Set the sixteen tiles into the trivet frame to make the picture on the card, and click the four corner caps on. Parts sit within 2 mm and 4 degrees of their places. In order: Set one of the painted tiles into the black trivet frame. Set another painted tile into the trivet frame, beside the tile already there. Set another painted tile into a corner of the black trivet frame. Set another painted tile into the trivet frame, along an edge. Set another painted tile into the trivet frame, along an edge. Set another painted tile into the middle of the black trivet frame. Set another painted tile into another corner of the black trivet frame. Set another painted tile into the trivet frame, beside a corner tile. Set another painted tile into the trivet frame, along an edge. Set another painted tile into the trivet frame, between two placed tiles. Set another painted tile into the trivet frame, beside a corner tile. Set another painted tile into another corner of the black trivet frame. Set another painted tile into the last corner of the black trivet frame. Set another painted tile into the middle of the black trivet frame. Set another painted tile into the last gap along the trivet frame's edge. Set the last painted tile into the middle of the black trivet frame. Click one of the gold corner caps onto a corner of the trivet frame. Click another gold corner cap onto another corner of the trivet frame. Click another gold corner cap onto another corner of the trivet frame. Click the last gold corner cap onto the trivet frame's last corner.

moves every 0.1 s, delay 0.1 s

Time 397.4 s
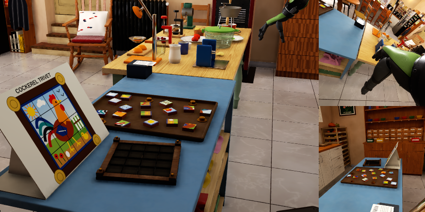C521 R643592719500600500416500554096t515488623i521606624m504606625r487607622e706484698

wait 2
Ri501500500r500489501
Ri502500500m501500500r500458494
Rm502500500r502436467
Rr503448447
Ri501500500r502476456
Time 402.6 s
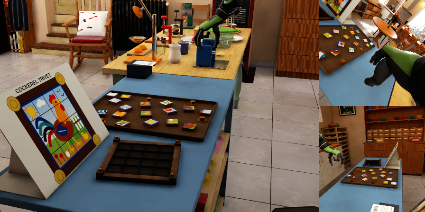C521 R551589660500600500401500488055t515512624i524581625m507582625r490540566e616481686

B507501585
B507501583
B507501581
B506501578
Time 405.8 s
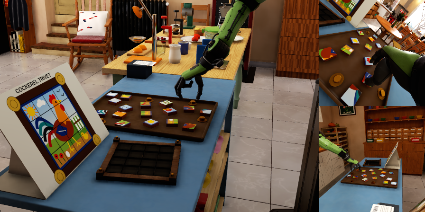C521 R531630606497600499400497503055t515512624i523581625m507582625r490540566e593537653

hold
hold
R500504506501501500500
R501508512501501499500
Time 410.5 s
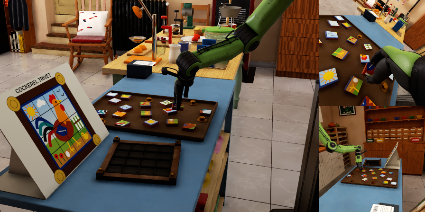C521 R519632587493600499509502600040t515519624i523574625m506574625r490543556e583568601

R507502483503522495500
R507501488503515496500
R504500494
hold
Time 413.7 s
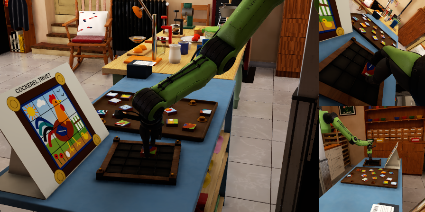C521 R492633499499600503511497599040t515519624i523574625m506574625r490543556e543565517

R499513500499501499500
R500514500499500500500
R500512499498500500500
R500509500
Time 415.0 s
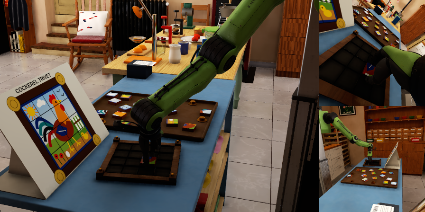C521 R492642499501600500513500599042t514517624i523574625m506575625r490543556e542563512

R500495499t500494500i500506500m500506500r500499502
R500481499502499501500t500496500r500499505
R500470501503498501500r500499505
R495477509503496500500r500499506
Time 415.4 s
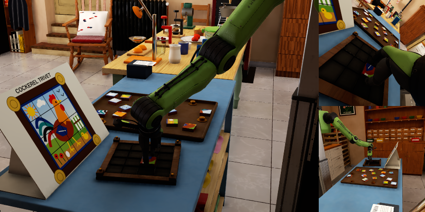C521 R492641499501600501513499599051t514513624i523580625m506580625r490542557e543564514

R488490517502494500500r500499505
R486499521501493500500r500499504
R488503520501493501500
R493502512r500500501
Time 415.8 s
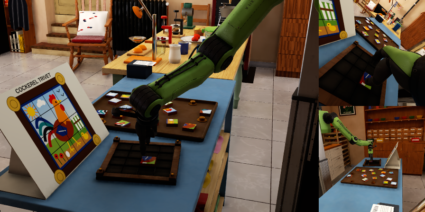C521 R488633505500600504504496600055t514512624i523581625m506582625r490541565e542564521

R498500505500498500500r500500501
hold
R500500500500500500500
hold
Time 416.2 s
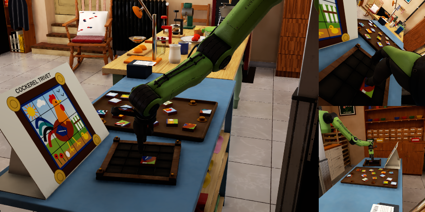C521 R486634508499600505500495600055t514512624i523581625m506582625r490540566e541565524

hold
B499500499
B492500496
B479500489
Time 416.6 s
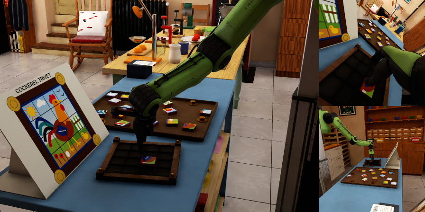C521 R486634508499600505500495600055t514512624i523581625m506582625r490540566e541564524

B465501481
B453501474
B444502471
B440502469
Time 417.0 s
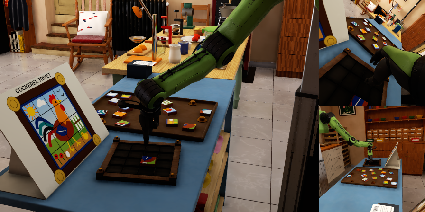C521 R491634527499600505505495600055t514512624i523581625m506582625r490540566e548564540

B440502469
R500500499 B445501472
B454501476
B466501482
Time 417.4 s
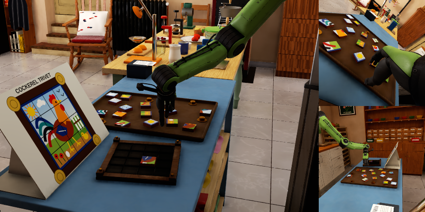C521 R505634562499600505514496599055t514512624i523581625m506582625r490540566e563564570

R499500497 B480500489
hold
hold
R499501498
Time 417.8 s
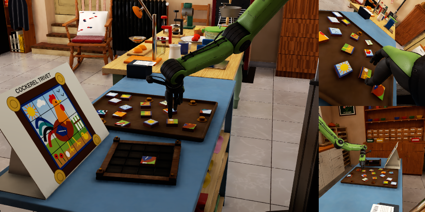C521 R512633575499600504518496598055t514512624i523581625m506582625r490540566e569564581

hold
hold
hold
hold
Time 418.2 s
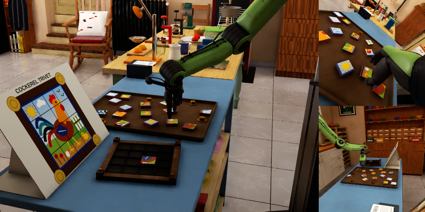C521 R511634574500600505518495598055t514512624i523581625m506582625r490540566e569564580

hold
R502508503500499500500
R504516507499498500500
R504520506
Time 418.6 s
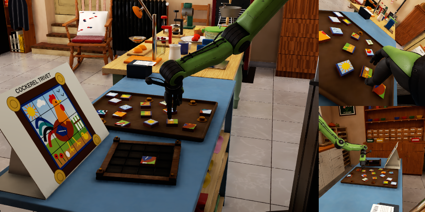C521 R511635575500600505517496598055t514512624i523581625m506582625r490540566e569565581

R501519503498500500500
R500515500498501500500
R500511499
R501506500
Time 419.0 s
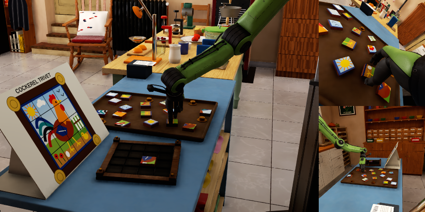C521 R512643577500600502517498599055t514512624i523581625m506582625r490540566e569565579

hold
hold
hold
Rt501505500i500496500m500496500
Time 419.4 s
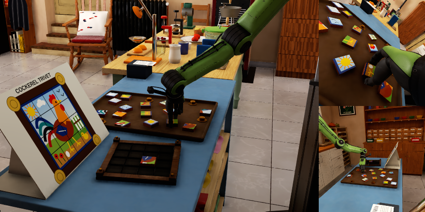C521 R513644577500600501517499599055t514512624i523581625m506582625r490540566e569565578

Ri500495500m500495500
Rt500505500i500495500m500495500
Rt500504500i500495500m500495500
Rt500504500i500495500m500495500
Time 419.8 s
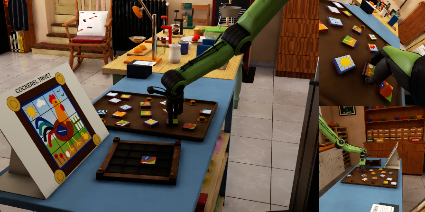C521 R513644577500600502517499599046t515516624i523577625m506577625r490540566e569565578

Rt500499500i500495500m500498500
Ri500495500m500500499
Rt500503500i500499500m500498499
Rt501510499i500499500m500496499r500500498
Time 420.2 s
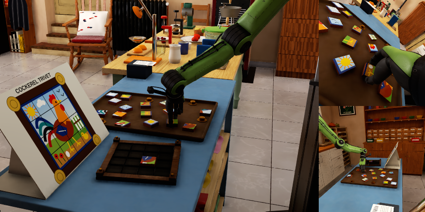C521 R513644577500600502517498599043t515515624i524572625m506575626r490540566e569565578

Rt501514498i500498499m500494499r500500497
Rt501513498i500496499
Ri499494499m500493499r500500497
R500496500r500500497
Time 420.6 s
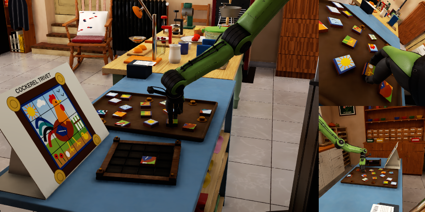C521 R513644577500600502517498599040t515518624i524573625m506575625r490540563e569565578

R500479499503500500500
R498463501504498501500t500512498r500500497
R493471511503492504500
R487489523500484506500
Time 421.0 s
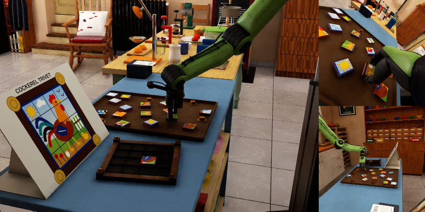C521 R512638576500600504517496598040t516518624i523572625m506574626r490540561e570565582

R483498531499476507500m500493498r500501497
R481498532500469508500
R486496529501466507500
R493496524502466505500i500495499r500501499
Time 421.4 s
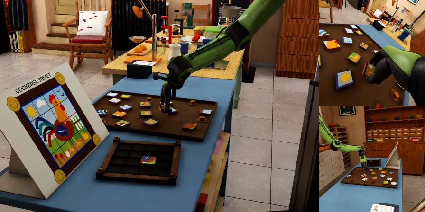C521 R505633588488599503484495599040t515518624i523572625m507574626r490541557e575565601

R498496519503466503500
R501497516504466501500
R504497514505465499500
R507498513505466498500
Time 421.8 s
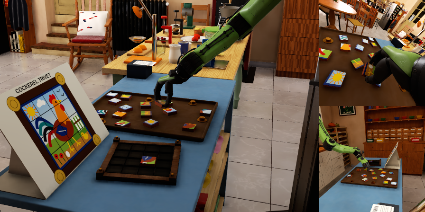C521 R503631597483598500439489578040t515518624i524572625m507574626r490542556e580558621

R508499512505466497500
R509500511505466496500
R509500510505466496500
R509501511505467495500
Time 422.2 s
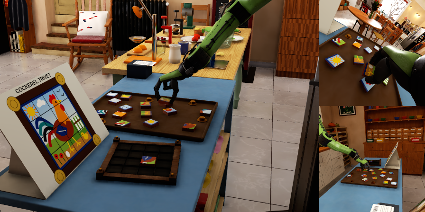C521 R506631601486599500411487543040t515518624i524572625m507574626r490542556e581545636

R509502512504467494500
R510503514503468494500
R511503517502470494500
R512503520501473493500
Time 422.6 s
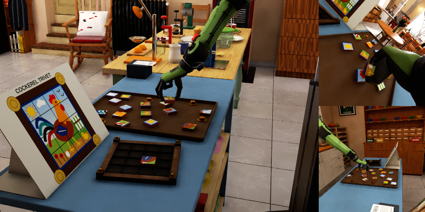C521 R511632607494600502401494489040t515518624i524572625m507574626r490542556e577532643

R515503524500475493500
R518503527499477493500
R522502531498479493500
R525500534497482493500
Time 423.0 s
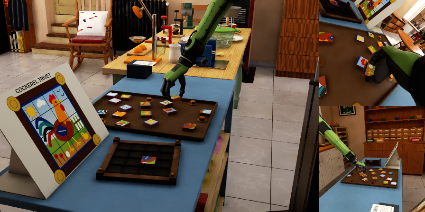C521 R516633616502600502410503456040t515518624i524572625m507574626r490542556e576525645

R524498531497485494500
R521497525497489495500
R513497514498494497500
hold
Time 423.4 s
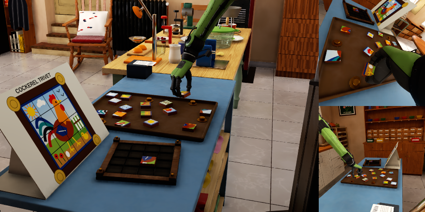C521 R527633630511599499425508434040t515518624i524572625m507574626r490542556e577523647

hold
R500500499
B500500501
B503500507
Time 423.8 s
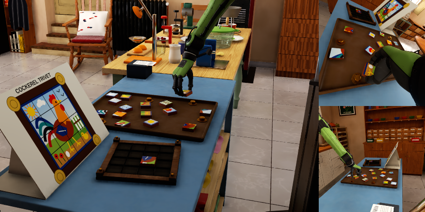C521 R528633631512599499427508432040t515518624i524572625m507574626r490542556e578523647

B508500518
B514500533
R498500497 B519501546
R498499496 B524501558
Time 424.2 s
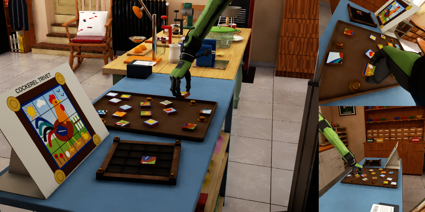C521 R524633623512599499430508429040t515518624i524572625m507574626r490542556e572523641

B528502566
B531502574
B533503579
B534503580
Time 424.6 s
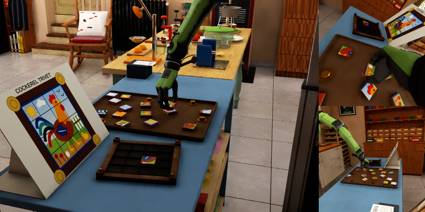C521 R509633586512599501444508418040t515518624i524572625m507574626r490542556e554523613

B534503579
R501500499 B533503575
Rm499492497r500501500 B531502570
B527502561
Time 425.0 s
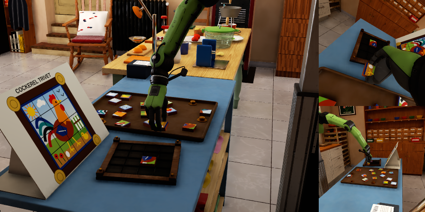C521 R501633537512599505464508407040t515518624i524572625m507574626r490542556e538523574

B523502552
R500499502 B518501541
B512501527
R500500503 B506501513
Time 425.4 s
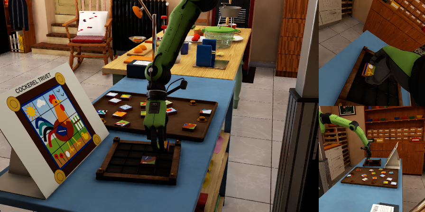C521 R502633503511599506479509403040t515518624i524572625m506574625r490543556e533523545

R500500504
hold
hold
hold
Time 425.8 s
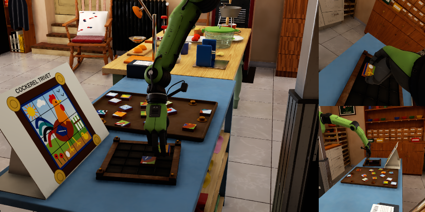C521 R503633499510599507482508402040t515518624i524572625m506574625r490543556e532523541

hold
hold
hold
R501500500 B500500500
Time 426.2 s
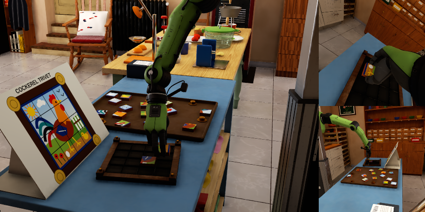C521 R503633499510599507482508402040t515518624i524572625m506574625r490543556e532523541

R502504497498501501500
R504508495497502502500
R504512496496502504500
R503514497496501505500
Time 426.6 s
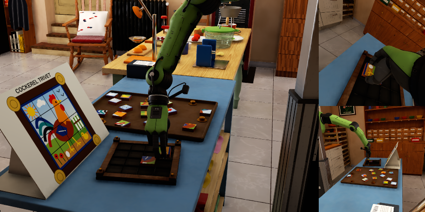C521 R503635498509599504480506402040t515518624i524572625m506574625r490543556e534525543

R501514499496501505500
R501512500497501504500
R501509500498501503500
R501506500499500503500
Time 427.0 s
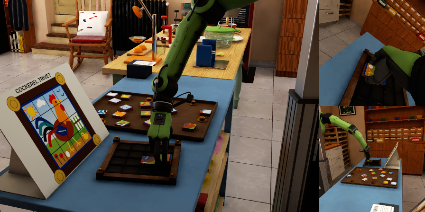C521 R504640497503600499478499402040t515518624i524572625m506574625r490543556e538533545

R500503500
hold
hold
hold
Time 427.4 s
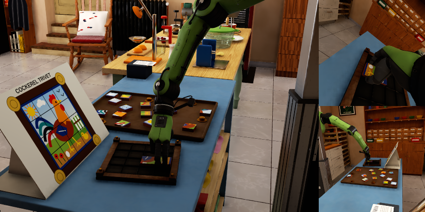C521 R504642497500600498478498402040t515518624i524572625m506574625r490543556e540535546

Rt500506499i500498499m500496499
Rt500499500i500499500m500499500
Rt500499500i500502500m500501500
Rt500497500i500503500m500503500
Rt500497500i500504500m500504500
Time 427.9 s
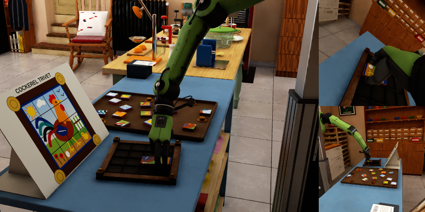C521 R504642497500600498478498402042t515517624i524573625m506574625r490543556e540535546

R500496500500500499500t500494500i500507500m500506500r500499502
R499481499503497494500t500497500i500506500r500498506
R496469500506496490500t500498500r500497507
R487476507508503492500i500502500r500498506
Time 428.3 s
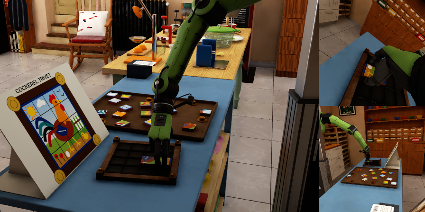C521 R504641497502600498479499402052t515512624i524579625m506580625r490543557e537531545

R478488516508512497500r500499504
R469494526509521500500r500500503
R465495533509526501500
R465497535507529503500
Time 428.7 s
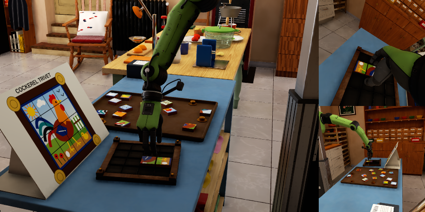C521 R497632502511599509470512405055t515511624i524582625m506581625r490540564e532522541

R468500535505530504500
R472501534502530505500
R475502533501530506500
R479503532499530507500
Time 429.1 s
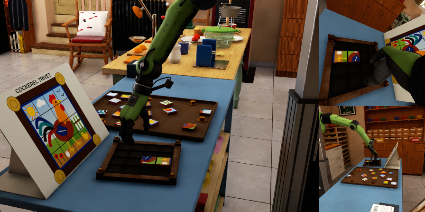C521 R482631519512599512429517431055t515511624i524582625m506581625r490540566e533521543

R482504531498529507500
R487505527498525506500
R492504521498519505500
R496503511499511503500
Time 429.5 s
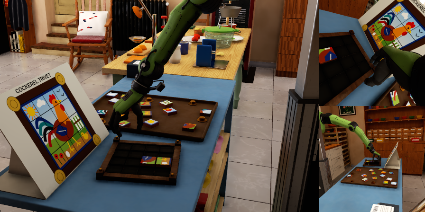C521 R474633530508600506408510462055t515511624i524582625m506581625r490540566e535525547

hold
R500500500
hold
B499500499
